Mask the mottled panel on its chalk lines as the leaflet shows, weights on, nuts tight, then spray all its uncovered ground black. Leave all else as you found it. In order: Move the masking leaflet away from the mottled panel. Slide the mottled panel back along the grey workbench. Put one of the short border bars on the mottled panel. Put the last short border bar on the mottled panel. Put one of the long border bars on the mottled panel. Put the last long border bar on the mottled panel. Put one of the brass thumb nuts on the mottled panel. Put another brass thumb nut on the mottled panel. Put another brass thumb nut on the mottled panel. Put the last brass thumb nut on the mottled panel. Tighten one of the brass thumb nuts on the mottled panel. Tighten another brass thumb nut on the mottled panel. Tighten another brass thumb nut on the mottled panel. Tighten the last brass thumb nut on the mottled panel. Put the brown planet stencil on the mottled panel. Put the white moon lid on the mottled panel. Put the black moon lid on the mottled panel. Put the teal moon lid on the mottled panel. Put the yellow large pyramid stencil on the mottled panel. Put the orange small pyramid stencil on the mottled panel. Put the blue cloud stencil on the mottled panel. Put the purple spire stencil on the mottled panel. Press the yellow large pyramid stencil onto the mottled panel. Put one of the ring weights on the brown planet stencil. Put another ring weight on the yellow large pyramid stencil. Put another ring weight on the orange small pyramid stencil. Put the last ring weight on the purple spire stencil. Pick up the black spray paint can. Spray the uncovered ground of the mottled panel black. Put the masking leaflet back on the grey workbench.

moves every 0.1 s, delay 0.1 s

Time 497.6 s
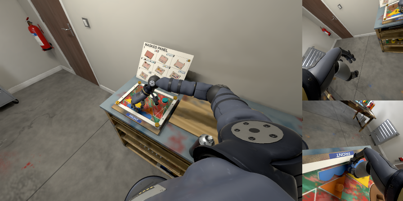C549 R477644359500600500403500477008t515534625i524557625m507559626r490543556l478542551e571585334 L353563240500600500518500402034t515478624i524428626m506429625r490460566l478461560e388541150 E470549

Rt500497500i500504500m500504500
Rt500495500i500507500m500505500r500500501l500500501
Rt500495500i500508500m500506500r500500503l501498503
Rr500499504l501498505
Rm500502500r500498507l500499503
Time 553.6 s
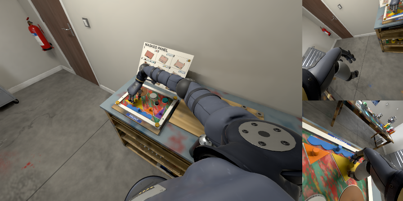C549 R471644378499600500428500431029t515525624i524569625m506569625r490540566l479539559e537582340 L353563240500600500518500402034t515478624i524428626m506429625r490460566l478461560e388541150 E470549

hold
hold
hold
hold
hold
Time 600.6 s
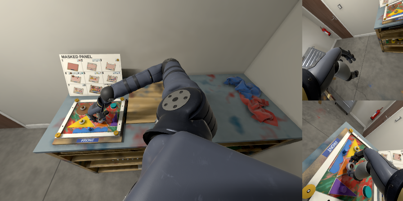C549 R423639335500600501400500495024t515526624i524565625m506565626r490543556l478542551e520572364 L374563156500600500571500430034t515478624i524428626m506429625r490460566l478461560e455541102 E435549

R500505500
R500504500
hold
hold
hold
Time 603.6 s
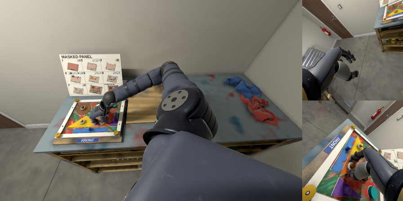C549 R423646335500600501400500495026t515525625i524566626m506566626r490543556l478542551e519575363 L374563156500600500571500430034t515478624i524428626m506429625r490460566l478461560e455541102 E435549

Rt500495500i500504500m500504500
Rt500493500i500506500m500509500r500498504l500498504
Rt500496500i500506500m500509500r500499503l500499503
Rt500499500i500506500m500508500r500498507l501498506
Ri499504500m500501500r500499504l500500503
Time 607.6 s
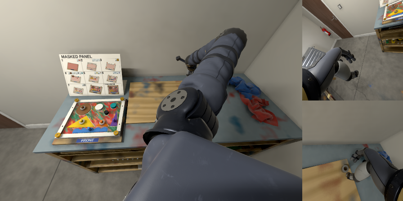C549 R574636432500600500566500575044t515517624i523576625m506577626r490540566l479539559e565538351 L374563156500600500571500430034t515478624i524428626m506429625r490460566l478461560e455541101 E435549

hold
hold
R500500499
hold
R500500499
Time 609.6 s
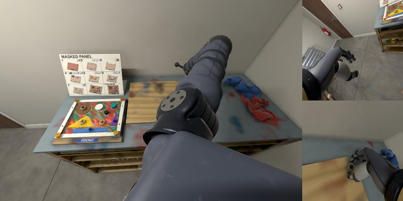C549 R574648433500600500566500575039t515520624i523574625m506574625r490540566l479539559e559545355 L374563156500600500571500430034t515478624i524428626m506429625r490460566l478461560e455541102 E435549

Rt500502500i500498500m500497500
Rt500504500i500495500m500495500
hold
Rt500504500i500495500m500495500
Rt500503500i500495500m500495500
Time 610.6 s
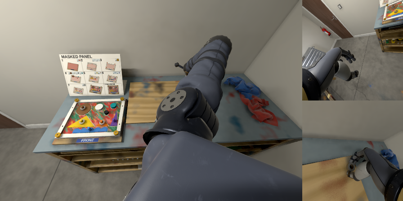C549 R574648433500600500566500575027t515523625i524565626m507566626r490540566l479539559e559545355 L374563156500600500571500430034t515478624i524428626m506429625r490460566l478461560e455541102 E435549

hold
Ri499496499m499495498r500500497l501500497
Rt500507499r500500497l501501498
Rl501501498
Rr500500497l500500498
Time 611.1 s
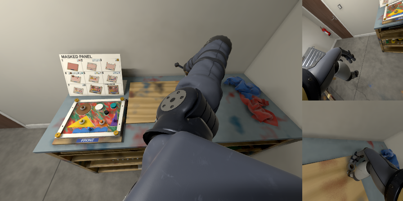C549 R573649433500600500566500575025t515525624i523565625m506566625r490540562l479539556e559545355 L374563156500600500571500430034t515478624i524428626m506429625r490460566l478461560e455541102 E435549

hold
Rr500501498l500501498
hold
hold
Rr499501499
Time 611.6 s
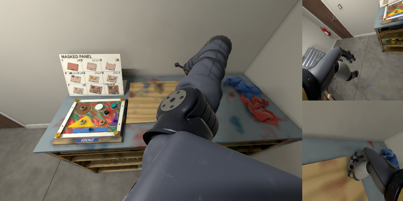C549 R573649433500600500566500575025t515525624i523565625m506565625r490540559l479541553e559545355 L374563156500600500571500430034t515478624i524428626m506429625r490460566l478461560e455541102 E435549

R500495500
R500485500
R499473499
R495460496500499500500e522479482
R486457489500497500500t500510498r500501499l500501499
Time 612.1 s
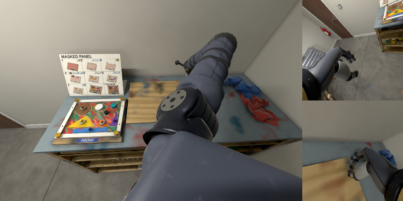C549 R573642433500600500566500575025t515525624i523565625m506565625r490541558l479541552e562541353 L374562156500600500571500430034t515478624i524428626m506429625r490460566l478461560e455541101 E435549

R470467478500493501500t501511497i500496499
R457479470499490500500m500495498r500501498
R451490466499489500500m500494498r500501499l500500499
R449497465500489501500i499495499r500501499
R449500465500489501500
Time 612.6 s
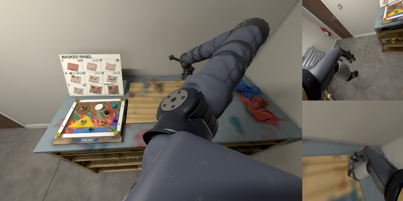C549 R556627420500600500556500583024t515526624i524565625m506566625r490542556l478542551e571529343 L374563156500600500571500430034t515478624i524428626m506429625r490460566l478461560e455541102 E435549

R449501464499489500500
R449501464499489500500
R449501464499488501500e499506503
R449501465499488501500
R450500465500489500500
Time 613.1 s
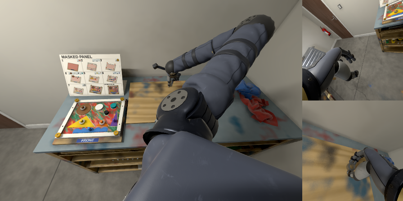C549 R528627401500600500537500593024t515526624i523564625m506566625r490543556l478542551e572529342 L374563156500600500571500430034t515478624i524428626m506429625r490460566l478461560e455541102 E435549

R450500465500489500500
R450500465499489500500
R450501465499489500500
R450501465500489500500
R449500465500489501500
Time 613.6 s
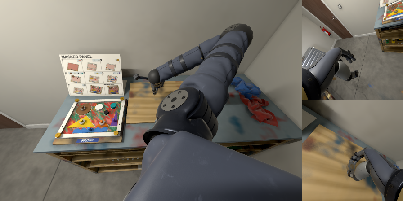C549 R501627381500600500516500599024t515526624i523564625m506566625r490543556l478542551e565536350 L374563156500600500571500430034t515478624i524428626m506429625r490460566l478461560e455541102 E435549

R449500465499489501500
R450500464499489500500
R450500464500489500500
R450500465500489500500
R450501465500488500500
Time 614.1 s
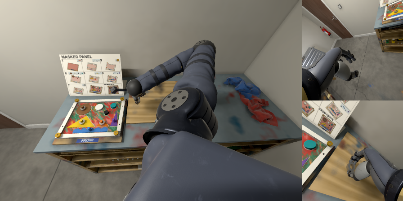C549 R473627361500600500495500600024t515526624i523564625m506566625r490543556l478542551e547553361 L374563156500600500571500430034t515478624i524428626m506429625r490460566l478461560e455541102 E435549

R450502465500489500500e445533508
R451504466500489500500
R454509468500490500500
R463515473500492500500
R477518483500495501500
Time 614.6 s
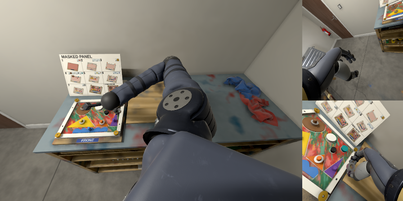C549 R446629343500600500475500597024t515526624i523564625m506566625r490543556l478542551e518571364 L374563156500600500571500430034t515478624i524428626m506429625r490460566l478461560e455541102 E435549

R490515492499497501500
R497508498t500509499i499496499m500495499
Rt500508499m500496499
Rt500507499i500497499
Rr500500501l500500501
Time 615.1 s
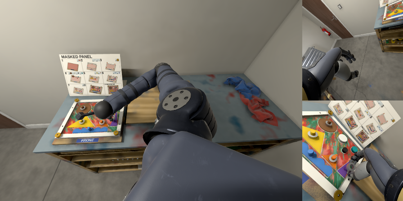C549 R440635338500600499470501595024t515526625i523565625m506566626r490543556l478542551e511577363 L374563156500600500571500430034t515478624i524428626m506429625r490460566l478461560e454541101 E435549

hold
hold
R501499500
hold
hold
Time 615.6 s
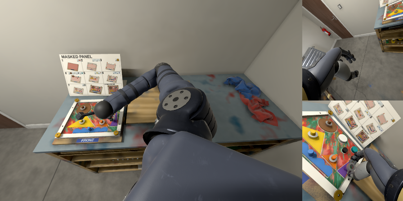C549 R440635338500600499470501595024t515526625i524564625m506566626r490543557l478542552e511577363 L374563156500600500571500430034t515478624i524428626m506429625r490460566l478461560e455541102 E435549

hold
hold
hold
R500501501
R500505501501500500500
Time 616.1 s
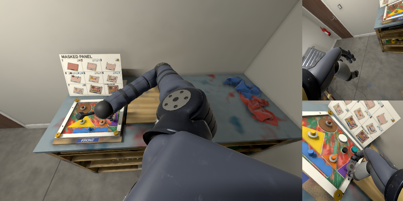C549 R440635338500600499470501595024t515526625i524564625m506566626r490543557l478542552e511577363 L374563156500600500571500430034t515478624i524428626m506429625r490460566l478461560e455541102 E435549

R499509500
R499508499
R500506499
R500506500
R500506501
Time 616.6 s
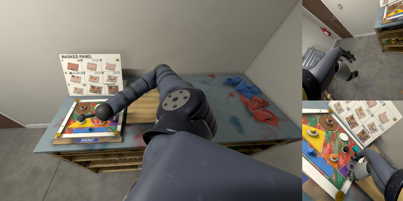C549 R440639338500600500470500595024t515526625i524564625m506566626r490543557l478542552e511578362 L374563156500600500571500430034t515478624i524428626m506429625r490460566l478461560e455541102 E435549

hold
R500501500
hold
hold
Rt501508498
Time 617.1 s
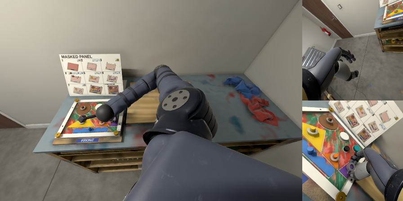C549 R439640338500600500470500595024t515526625i524564625m506566626r490543557l478542552e511579362 L374563156500600500571500430034t515478624i524428626m506429625r490460566l478461560e455541102 E435549

hold
Rt502510498i499496499m500495498r500500499l501500500
Rt502511498i499495499m500494498
Rl500500499
hold
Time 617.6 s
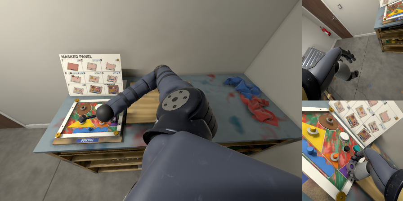C549 R439640338500600500470500595024t516526624i524565625m506566626r490543557l478542552e511579362 L374563156500600500571500430034t515478624i524428626m506429625r490460566l478461560e455541102 E435549

Rt500510497
hold
hold
hold
hold
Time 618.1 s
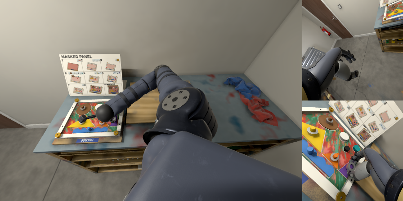C549 R439640338500600500470500595024t515526624i524564625m506566626r490543556l478542551e511579362 L374563156500600500571500430034t515478624i524428626m506429625r490460566l478461560e455541102 E435549

hold
hold
hold
hold
hold
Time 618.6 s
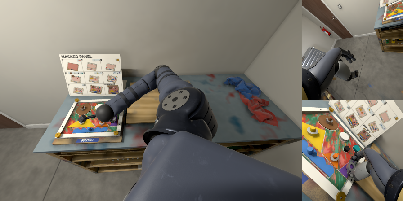C549 R439640338500600500470500595024t515526624i523564625m506565626r490543556l478542551e511579362 L374563156500600500571500430034t515478624i524428626m506429625r490460566l478461560e455541102 E435549

hold
hold
hold
hold
hold
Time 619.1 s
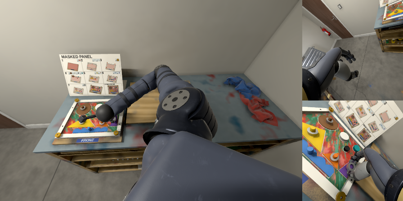C549 R439640338500600500470500595024t515526624i523564625m506565626r490543556l478542551e511579362 L374563156500600500571500430034t515478624i524428626m506429625r490460566l478461560e455541102 E435549

hold
hold
hold
hold
hold
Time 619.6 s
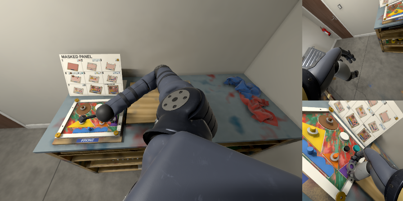C549 R439640338500600500470500595024t515526624i523564625m506565626r490543556l478542551e511579362 L374563156500600500571500430034t515478624i524428626m506429625r490460566l478461560e455541102 E435549

hold
hold
hold
hold
hold
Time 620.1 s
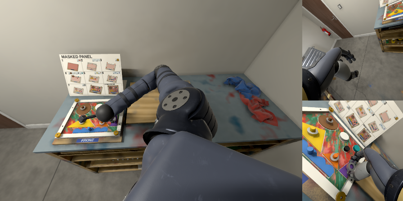C549 R439640338500600500470500595024t515526624i523564625m506565626r490543556l478542551e511579362 L374563156500600500571500430034t515478624i524428626m506429625r490460566l478461560e455541102 E435549

hold
hold
hold
hold
hold
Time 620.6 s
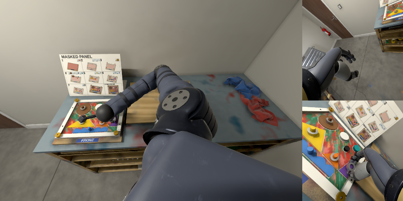C549 R439640338500600500470500595024t515526624i523564625m506565626r490543556l478542551e511579362 L374563156500600500571500430034t515478624i524428626m506429625r490460566l478461560e455541102 E435549

hold
hold
hold
hold
hold
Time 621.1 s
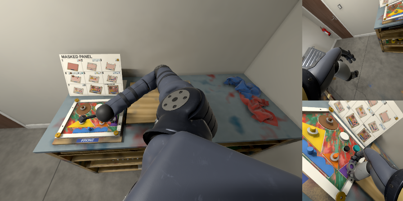C549 R439640338500600500470500595024t515526624i523564625m506565626r490543556l478542551e511579362 L374563156500600500571500430034t515478624i524428626m506429625r490460566l478461560e455541102 E435549

hold
hold
hold
hold
hold
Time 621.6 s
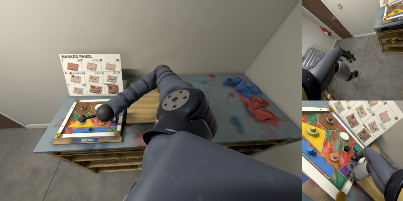C549 R439640338500600500470500595024t515526624i523564625m506565626r490543556l478542551e511579362 L374563156500600500571500430034t515478624i524428626m506429625r490460566l478461560e455541102 E435549

hold
hold
hold
hold
hold
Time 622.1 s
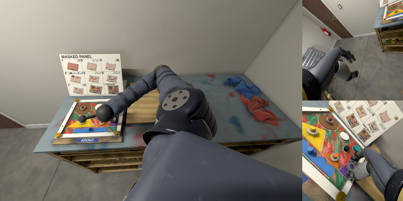C549 R439640338500600500470500595024t515526624i523564625m506565626r490543556l478542551e511579362 L374563156500600500571500430034t515478624i524428626m506429625r490460566l478461560e455541102 E435549

hold
hold
hold
hold
hold
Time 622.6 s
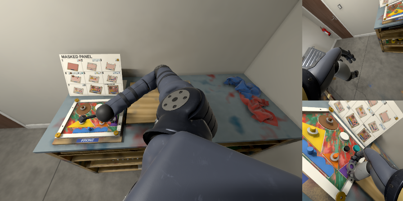C549 R439640338500600500470500595024t515526624i523564625m506565626r490543556l478542551e511579362 L374563156500600500571500430034t515478624i524428626m506429625r490460566l478461560e455541102 E435549

hold
hold
hold
hold
hold
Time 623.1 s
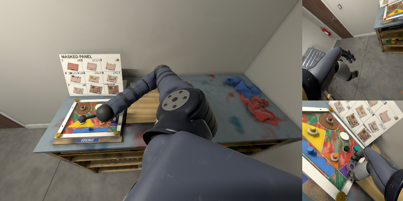C549 R439640338500600500470500595024t515526624i523564625m506565626r490543556l478542551e511579362 L374563156500600500571500430034t515478624i524428626m506429625r490460566l478461560e455541102 E435549

hold
hold
hold
hold
hold
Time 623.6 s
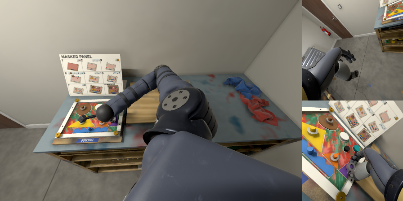C549 R439640338500600500470500595024t515526624i523564625m506565626r490543556l478542551e511579362 L374563156500600500571500430034t515478624i524428626m506429625r490460566l478461560e455541102 E435549

hold
R500508500
R500516500
R500514499
R500507499t501508499i499496499m500495498e498500500
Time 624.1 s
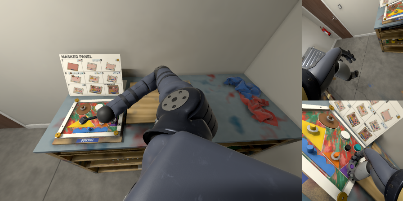C549 R439644338500600500470500595024t515526624i523564625m506565626r490543556l478542551e511580361 L374563156500600500571500430034t515478624i524428626m506429625r490460566l478461560e455541102 E435549

Rt500503500i500499500m500498500
R500500500t500499500i500501500m500501500
Rt500498500i500502500m500502500
Rt500497500i500504500m500504500
Rt500496500i500505500m500505500
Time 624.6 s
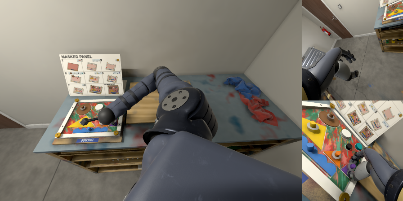C549 R439646338500600500470500595027t515524624i524566625m506567626r490543556l478542551e510580361 L374563156500600500571500430034t515478624i524428626m506429625r490460566l478461560e455541102 E435549

Rt500495500i500507500m500506500r500499502l501498504
Rt500498500r500498506l500499503
Rr500498506l501498506
Rr500500502l500500503
R500498500r500500502l500500503
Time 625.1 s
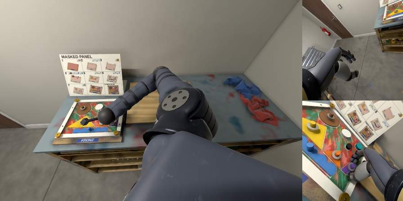C549 R439646338500600500470500595039t515520624i523573625m506574626r490541561l478540555e510580361 L374563156500600500571500430034t515478624i524428626m506429625r490460566l478461560e455541102 E435549

R500485500r500500502l500500502
R500471500
R500467500r500500502
R501471500r500500502l501500501
R500483500
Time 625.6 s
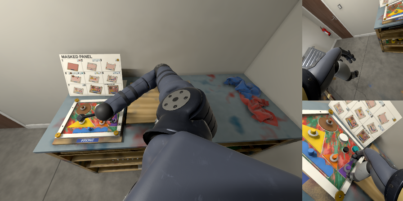C549 R439636338500600500470500595039t515520624i523574625m506574626r490541564l478539558e511577363 L374563156500600500571500430034t515478624i524428626m506429625r490460566l478461560e455541102 E435549

R500494500
hold
hold
hold
hold
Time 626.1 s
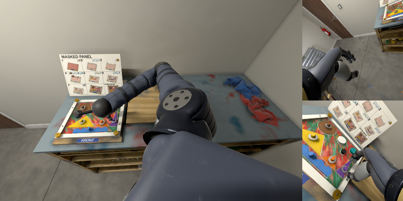C549 R440631338500600500470500595039t515520624i523574625m506574626r490541565l479540559e511576363 L374563156500600500571500430034t515478624i524428626m506429625r490460566l478461560e455541102 E435549

B500500504
B500500514
B500500529
R499500499 L500500498 B500500544
L501500497 B500500556
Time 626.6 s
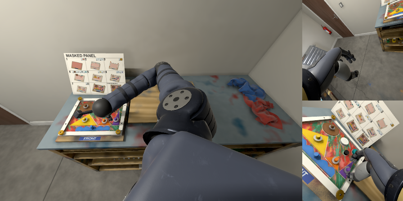C549 R440631337500600500470500595039t515520624i523574625m506574626r490541565l479540559e511576363 L374563156500600500571500430034t515478624i524428626m506429625r490460566l478461560e455541101 E435549

B500500564
R500499499 B500500569
B500500572
R500500500 L501500500 B500500572
B500500568
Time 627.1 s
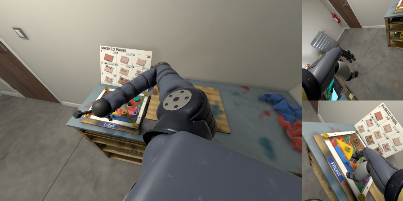C549 R439631337500600500470500595039t515520624i523574625m506574626r490541565l479540559e511576363 L374563155500600500571500430034t515478624i524428626m506429625r490460566l478461560e455541102 E435549

B500500560
B500500550
B500500539
L500499502 B501500526
R501500501 L499499502 B501500511
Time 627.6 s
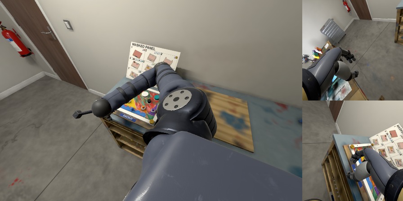C549 R439631338500600500470500595039t515520624i523574625m506574626r490541565l479540559e510576363 L374563155500600501571500430034t515478624i524428626m506429625r490460566l478461560e455541102 E435549

R501500502 L498500502 B504500502
B510500499
B518500499
B525500500
B533500501
